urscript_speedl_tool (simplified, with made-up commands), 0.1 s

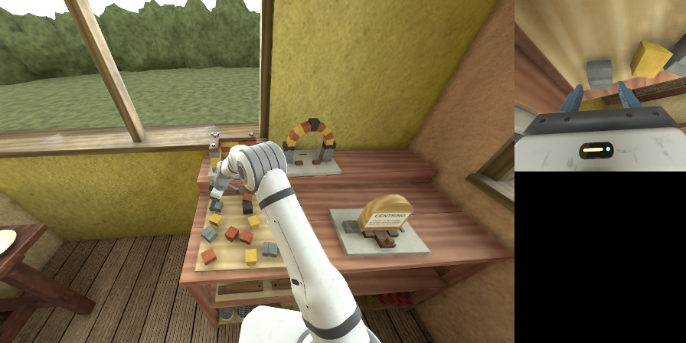R -207 684 603, -33 94 7, -20 0 -98, 65. Base. Head 8 39. Camera 753, 0 63 77, 100 0 0

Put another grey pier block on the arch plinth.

speedl(in_tool([0.024, 0.004, 0.067, 0.00, 0.00, 0.00]), a=5)
rq_move(105)
set_base([0.000, 0.000, 0.00])
set_head([0.00, 0.00])
